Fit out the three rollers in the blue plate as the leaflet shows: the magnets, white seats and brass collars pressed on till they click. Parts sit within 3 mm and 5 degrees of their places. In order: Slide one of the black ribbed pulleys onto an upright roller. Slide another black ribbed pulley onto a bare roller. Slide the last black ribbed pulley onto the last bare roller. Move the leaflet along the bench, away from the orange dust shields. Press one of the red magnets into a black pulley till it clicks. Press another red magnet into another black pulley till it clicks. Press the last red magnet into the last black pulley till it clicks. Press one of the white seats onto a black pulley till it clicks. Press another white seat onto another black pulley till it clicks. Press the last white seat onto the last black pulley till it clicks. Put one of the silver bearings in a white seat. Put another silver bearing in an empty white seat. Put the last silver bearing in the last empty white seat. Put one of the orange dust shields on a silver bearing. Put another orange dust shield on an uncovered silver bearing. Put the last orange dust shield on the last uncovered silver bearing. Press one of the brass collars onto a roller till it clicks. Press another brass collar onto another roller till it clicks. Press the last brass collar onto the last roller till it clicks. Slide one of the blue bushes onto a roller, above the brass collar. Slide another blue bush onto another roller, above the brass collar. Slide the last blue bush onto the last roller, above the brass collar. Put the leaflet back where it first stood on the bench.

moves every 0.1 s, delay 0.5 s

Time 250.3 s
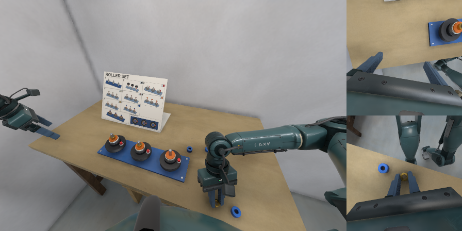C538 R537616281508591459402500480020e606555300 L372589338521594527578500438110e369532249

R462474534499514500500
R459482537500515500500
R458490538500516500500
R459495538500516500500
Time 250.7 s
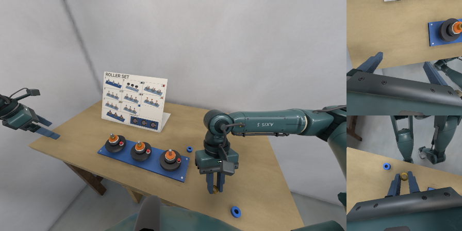C538 R530597288504591458401499489020e602548304 L372589338521594527578500438110e369532249

R463499534501514501500
R467503530501512501500
R474508523501510500500
R482511517500508500500
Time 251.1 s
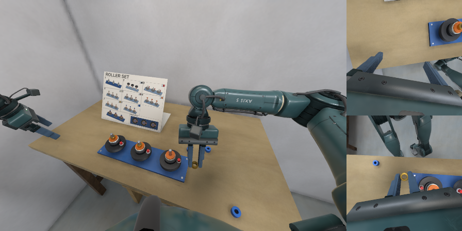C538 R514589303496590458401500510020e589543313 L372589338521594527578500438110e369532249

R490511510
R496509504
R499506501
hold
